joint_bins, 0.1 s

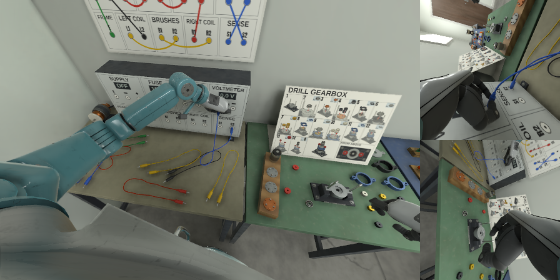R joints -8 30 25 130 52 -83 -51, 376 -371 163, 30 -26 -92, 66 75 0, 11, tips 18 28 106, 17 66 108, 6 43 74. L joints 48 34 -41 89 59 -56 -59, 599 177 184, 57 11 -82, -18 98 0, 2, tips 18 -34 106, 18 -58 108, 6 -45 63. Torso joints 406. Base. Head 21 51. Camera 110 28 618, 59 23 -77, 36 -93 0

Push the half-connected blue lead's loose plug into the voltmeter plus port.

128 128 128 128 128 128 128 30 128 128 128 128 128 128 128 128 128 128 128 128 128 128 128 128 1 128 128 128 128 128 128 128 128 128 128 128 128 128 128 128
